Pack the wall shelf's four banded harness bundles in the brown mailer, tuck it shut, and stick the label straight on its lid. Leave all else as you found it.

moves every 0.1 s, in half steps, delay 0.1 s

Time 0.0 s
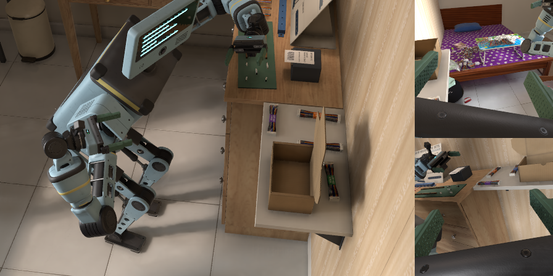C547 R443804544592506539538505408110e417870501 L537807623467507406410528533110e522820743

hold
R500496500 L498494499e505508497
R497484501e487490502 L498482499e512518495
R497468501e478478504 L497468501e513516493
R497456501e478466504 L497456501e512506489
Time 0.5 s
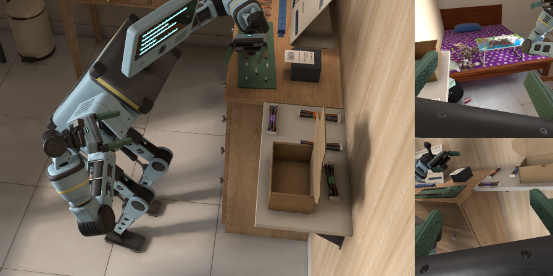C547 R443801544592506539539505408110e416869501 L536804623467507406410528533110e523822742

R498448499e479458502 L498448499501500498500e511498485
R500444500e479454502 L498444499e510492482
R500450500e483456501 L500450500e507486483
R500456500501500498500e489462503 L500456500e504484487
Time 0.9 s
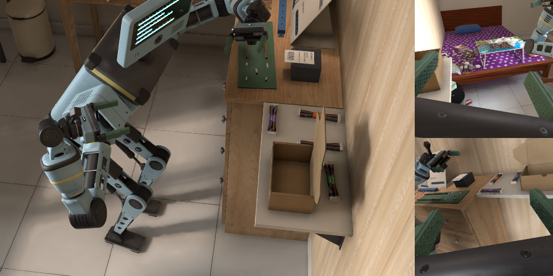C547 R442789544592506539539505408110e411859501 L536792624468507406410529533110e525822739

R500460500e492466504 L501460498e504484487
R500460500e491464503 L501460498e504486487
R500460500e491462503 L500460500e505486485
R503464499e492466504 L500466500e505490485
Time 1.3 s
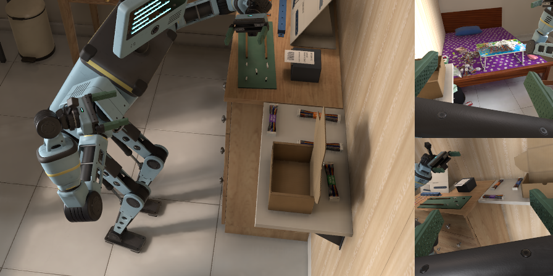C547 R442780544592505539539505408110e408851502 L536782623468507406410529533110e527818736

R503472499e496472505 L503474499e503496482
R503484499499500502500e496484507 L503486497499502502500e503508482
R503496499e496496505 L503498499e506514487
Le502510494
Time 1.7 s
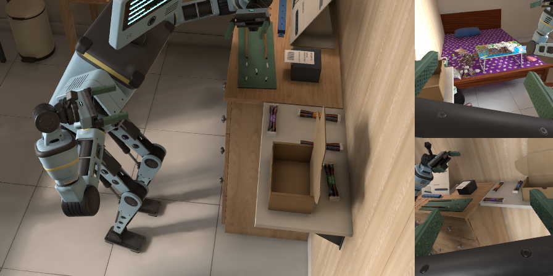C547 R443775544592506539539505408110e407845503 L537778623467507406410528533110e527817733

hold
hold
hold
R500500500 B500499500
B502497501
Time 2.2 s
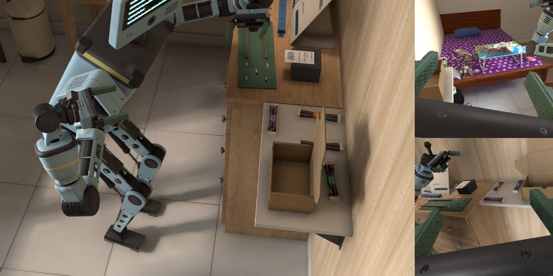C547 R443775543592506539539505408110e407845503 L537778623467506406410528534110e528819732

B504493502
B505489503
B507486504
L499500497 B509483505
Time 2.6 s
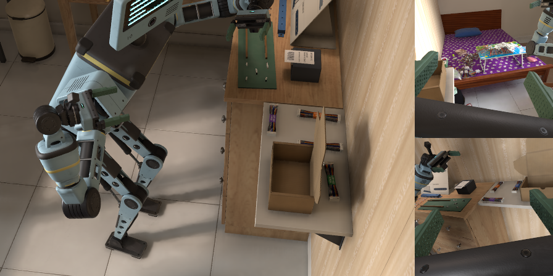C547 R444775542592506539539505408110e408845500 L537778622467506406410528533110e528819730

B510480506
B511477507
B513474508
B514471509
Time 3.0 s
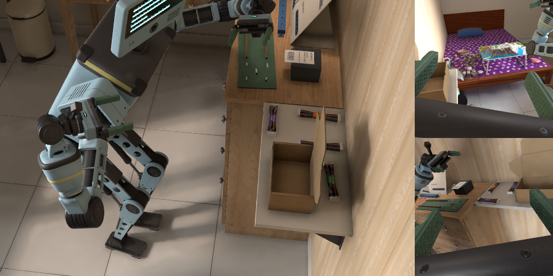C547 R447775532591506541541505409110e412845490 L539778614469506405409528531110e527819722

B515469509
B516468509
B517466510
B518465511
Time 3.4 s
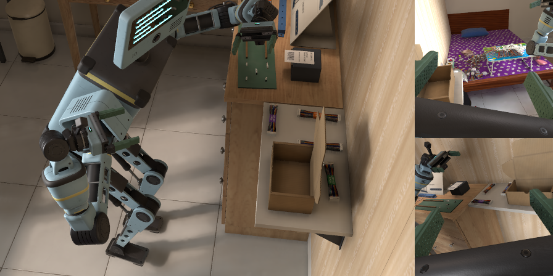C547 R452775520590506543543505410110e419845476 L542778604471506404409528529110e528819711

B519464511
B519463511
B519462511
B519462511
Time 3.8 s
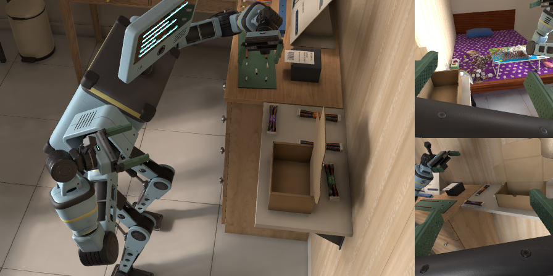C547 R459775504589506546546505411110e428845458 L546778591475506403408528526110e528819697

B519462511
B519462511
B518463511
B518464511
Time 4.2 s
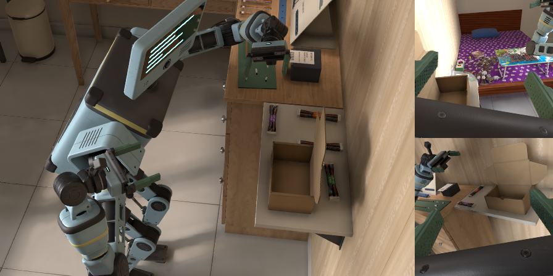C547 R468775485587506550549505413110e437845440 L551778575478506403407528523110e529819682

B517466511
B516467510
B516469509
B515471508
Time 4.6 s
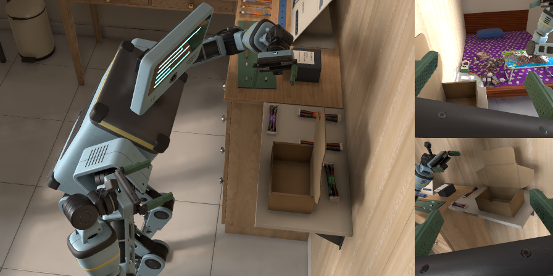C547 R476775469585506552552505415110e446845424 L556778562482506402406528519110e531819669

B513474508
B511477507
B510480506
B509482505
